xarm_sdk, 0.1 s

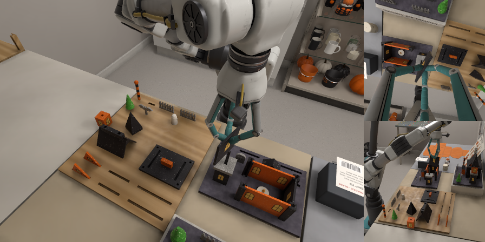R 535 75 266, -6 1 -100, -29 -96 1, 1, tips 0 -10 199, 4 4 199, -5 4 199. Base. Camera 857 118 651, -61 -30 -74, -46 89 1
arm.set_servo_cartesian([535.0, 75.2, 265.8, 179.5, 3.4, -16.7])
arm.set_gripper_position(7)
arm.move_thumb(0.0, -9.7, 199.4)
arm.move_index(3.9, 3.7, 198.9)
arm.move_middle(-4.7, 3.8, 198.6)
base.move(0.0, 0.0, 0.0)

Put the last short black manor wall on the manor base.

arm.set_servo_cartesian([509.8, 122.4, 254.0, 180.2, 4.3, -4.7])
arm.set_gripper_position(49)
arm.move_thumb(0.0, 6.3, 193.7)
arm.move_index(-11.2, -10.0, 190.9)
arm.move_middle(9.3, -8.0, 191.5)
